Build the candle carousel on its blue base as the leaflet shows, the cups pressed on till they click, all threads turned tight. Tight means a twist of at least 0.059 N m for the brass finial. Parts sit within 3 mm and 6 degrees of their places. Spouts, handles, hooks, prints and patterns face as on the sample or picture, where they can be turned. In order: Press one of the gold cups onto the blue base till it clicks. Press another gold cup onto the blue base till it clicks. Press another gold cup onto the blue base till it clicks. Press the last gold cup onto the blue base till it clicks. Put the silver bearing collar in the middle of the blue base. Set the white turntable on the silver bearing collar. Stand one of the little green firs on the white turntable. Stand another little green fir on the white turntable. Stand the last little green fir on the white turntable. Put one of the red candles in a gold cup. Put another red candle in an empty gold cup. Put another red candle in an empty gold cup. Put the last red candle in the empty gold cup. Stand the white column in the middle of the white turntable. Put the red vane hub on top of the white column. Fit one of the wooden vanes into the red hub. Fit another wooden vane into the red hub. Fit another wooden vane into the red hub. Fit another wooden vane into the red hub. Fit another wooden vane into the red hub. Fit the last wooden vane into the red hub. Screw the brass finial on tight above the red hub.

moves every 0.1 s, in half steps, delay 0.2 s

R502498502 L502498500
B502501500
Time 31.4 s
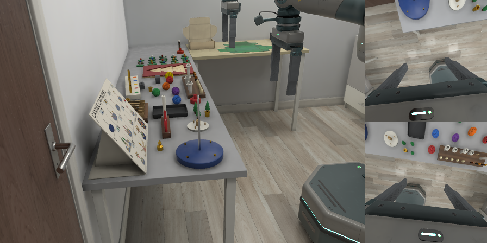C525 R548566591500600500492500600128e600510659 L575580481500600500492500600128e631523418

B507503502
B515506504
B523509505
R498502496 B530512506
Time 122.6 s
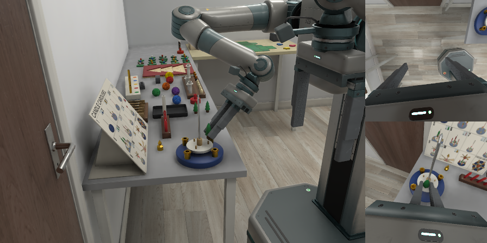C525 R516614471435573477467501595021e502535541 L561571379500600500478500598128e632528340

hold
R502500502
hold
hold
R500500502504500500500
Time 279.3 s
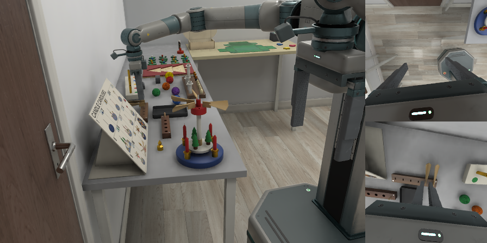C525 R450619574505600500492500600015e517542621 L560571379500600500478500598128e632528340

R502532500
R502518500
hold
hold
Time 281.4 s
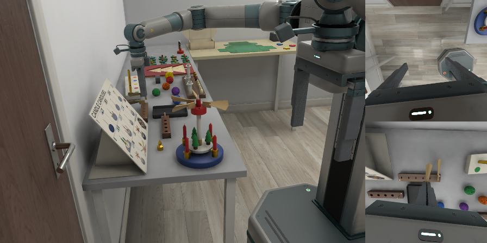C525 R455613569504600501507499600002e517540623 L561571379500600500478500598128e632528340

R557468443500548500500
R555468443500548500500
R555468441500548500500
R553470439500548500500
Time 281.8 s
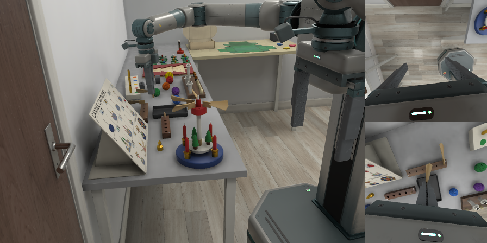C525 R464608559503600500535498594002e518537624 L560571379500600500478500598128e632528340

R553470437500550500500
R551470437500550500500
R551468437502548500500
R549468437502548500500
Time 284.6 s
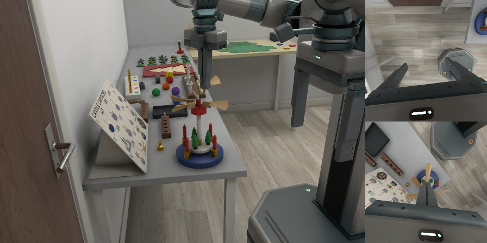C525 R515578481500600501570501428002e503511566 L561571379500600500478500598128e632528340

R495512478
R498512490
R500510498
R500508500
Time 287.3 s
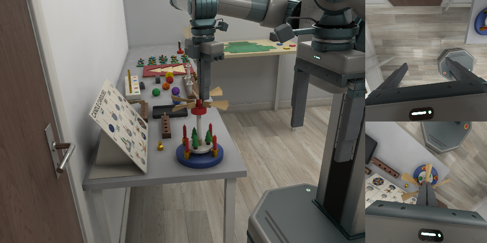C525 R513584473500600500556500417002e503513558 L560571379500600500478500598128e632528340

hold
R500506502
hold
hold
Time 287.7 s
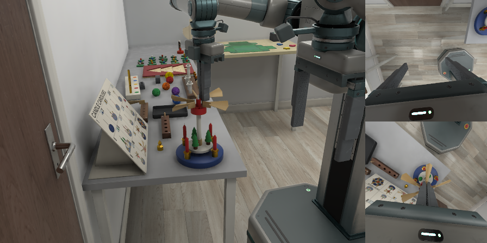C525 R513585474500600500556500417002e502513558 L561571379500600500478500598128e632528340

hold
R502508502498500502500
R502518502498498502500
R502524504498498502500
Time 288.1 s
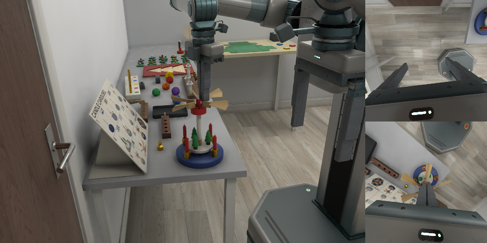C525 R513585474500600500556500417002e502513558 L561571379500600500478500598128e632528340

R502524504
R502518502
hold
R502516502500500500500
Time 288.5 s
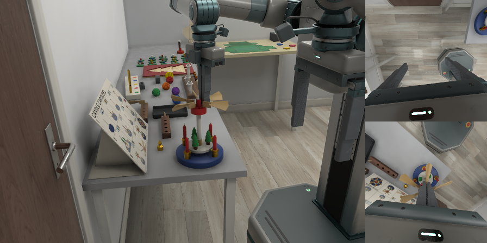C525 R513588474499600499556500417002e502515559 L561571379500600500478500598128e632528340

hold
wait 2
R500506504500500498508
R500500504500500498510
R500498502500500500509
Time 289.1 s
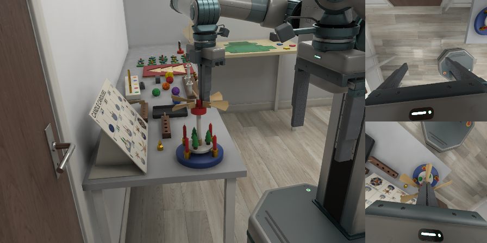C525 R513588474498600499556500417002e502515558 L561571379500600500478500598128e632528340

hold
hold
R504496502500500500500
hold
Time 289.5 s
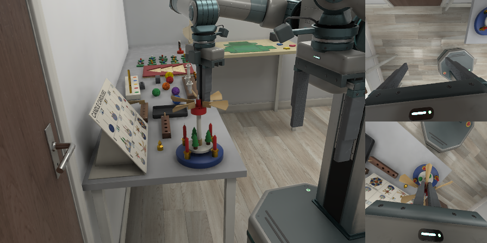C525 R513588474498600499556500417011e502515559 L560571379500600500478500598128e632528340

hold
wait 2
R500484502
R500470502
R500454502
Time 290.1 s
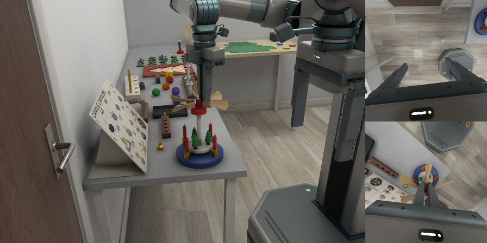C525 R513588474499600499556500417011e502515558 L560571379500600500478500598128e632528340

R498450508
R484460535500504500500
R465478564500508500500
R449494595500512498500
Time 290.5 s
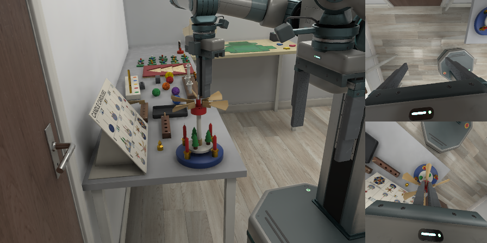C525 R513581474499600499556500417011e503511559 L561571379500600500478500598128e632528340

R439502611500514498500
R436506617500516498500e507514610
R434512617502516498500e511518606
R434518615502516498500e515520603
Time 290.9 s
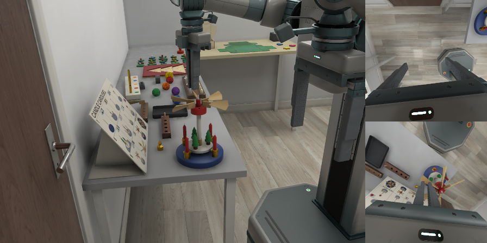C525 R504579489499600499550499414011e503512573 L560571379500600500478500598128e632528340

R436526615502514498504e517528597
R436534615500516498500e521530595
R436542613502516498500
R436544613502516498500
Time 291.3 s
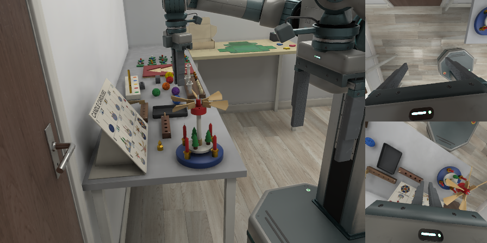C525 R493583509501600499542499409015e506515592 L561571379500600500478500598128e632528340

R437546611502514498500
R437546611500514500500
R437546611500516500500
R438544613502516500500
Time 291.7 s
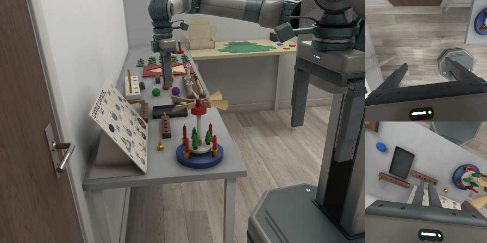C525 R482591528502600500534499406015e510521606 L560571379500600500478500598128e632528340

R438546613502516498500e522524547
R439548611502516498500
R437548611502516500500
R437550609502514500500
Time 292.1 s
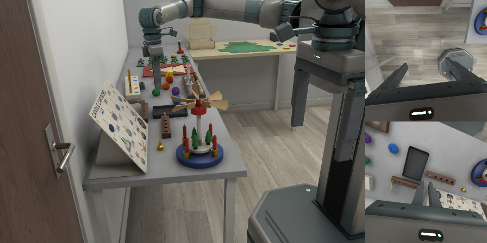C525 R471599547504600500525499403015e515526617 L560571379500600500478500598128e632528340

R437550609502514500500
R439550609502514500500
R443550603502516500500
R450546591502514500500
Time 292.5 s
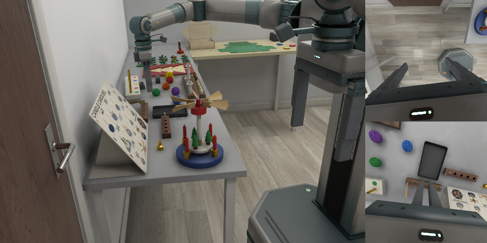C525 R460608566505600500516499401015e518531624 L560571379500600500478500598128e632528340

R460540572502510500500
R474532545
R487528525500504502500
R497518510500502502500
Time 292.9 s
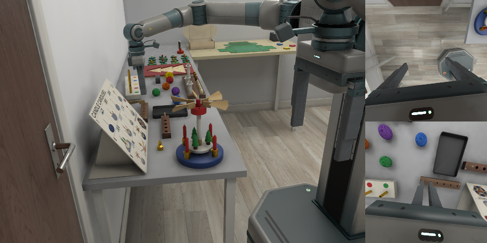C525 R452615580506600500509500400015e519536626 L560571379500600500478500598128e632528340

hold
hold
hold
hold
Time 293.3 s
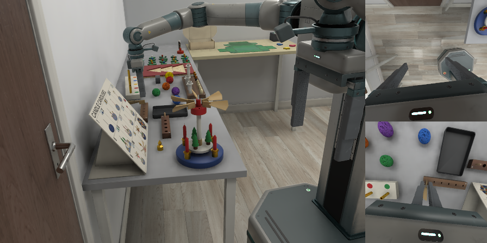C525 R450619582505600500507500400015e519537626 L560571379500600500478500598128e632528340

hold
hold
R502498498
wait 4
R500510498
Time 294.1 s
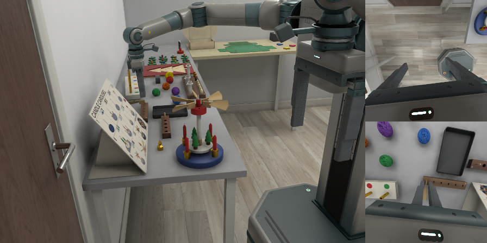C525 R451619582505600500507500400015e519537626 L560571379500600500478500598128e632528340

R498524496500498500500
R498534498
R500536500e491512488
R502530502
R502522500
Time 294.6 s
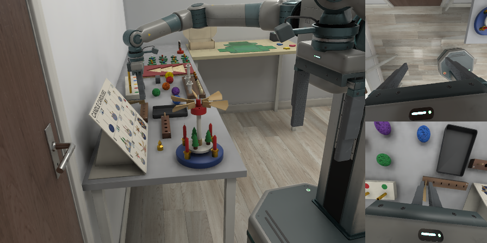C525 R450622581505600500508500400015e518539625 L560571379500600500478500598128e632528340

R502510500
R502506500
hold
hold
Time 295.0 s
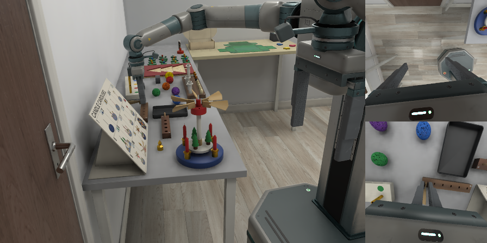C525 R450627581505600500508500400015e518540624 L560571379500600500478500598128e632529340

R500498502500500500485
hold
hold
hold
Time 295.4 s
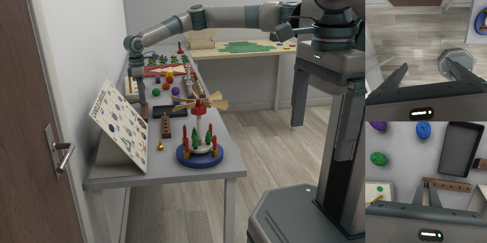C525 R450627581505600500508500400009e518541624 L560571379500600500478500598128e632529340

hold
hold
R502482500
R500464500
R500444500
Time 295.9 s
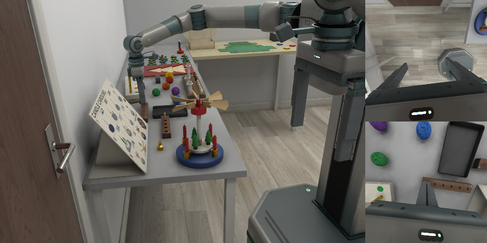C525 R450627582506600500508500400002e518541624 L560571379500600500478500598128e632529340

R502434494
R515434473500490500500
R529438444500480500500
R544440420500470500500
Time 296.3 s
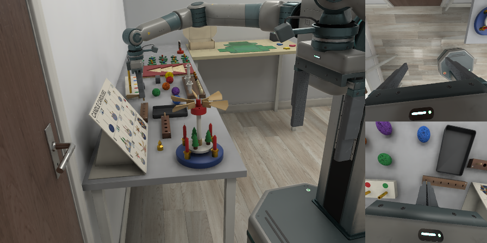C525 R450618581505600500508500400002e518537625 L560571379500600500478500598128e632529340

R551436403498466500500
R557436397498464500500
R559434393498464500500e482466467
R559438393498464500500e480464461
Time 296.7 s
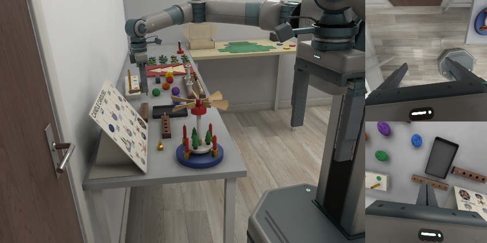C525 R457608567504600501525500403002e518533623 L560571379500600500478500598128e632529340

R559438393498462500500
R559442393498462500500
R559442393498462500500
R559446391498464500500
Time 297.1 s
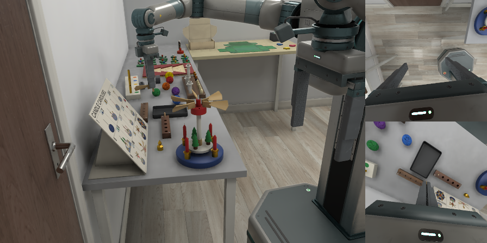C525 R466597549503600501546500411002e515527618 L560571379500600500478500598128e632529340

R561446389498464500500
R561448389498464500500e474468427
R561448389498462500500e476464421
R561446391498462500500
